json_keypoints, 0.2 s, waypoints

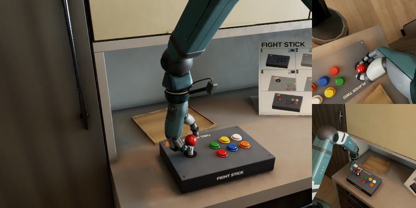R 548 -93 102, 3 -60 -80, -4 80 -60, 28, tips 15 25 125, 24 67 126, 7 68 125. Camera 78 362 519, 73 -53 -42, -60 -80 -4
{"arm": {"points": [545.2, -20.9, 197.9, 549.1, -112.0, 116.3, 547.3, -74.1, 87.7], "thumb": [15.4, 24.8, 124.6], "index": [24.1, 66.5, 125.8], "middle": [6.8, 68.2, 125.3]}}

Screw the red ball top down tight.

{"arm": {"points": [609.8, -52.6, 197.7, 540.8, -103.1, 111.9, 562.1, -87.6, 92.1], "thumb": [16.3, 35.3, 121.7], "index": [23.1, 61.2, 124.3], "middle": [6.2, 63.9, 123.8]}}
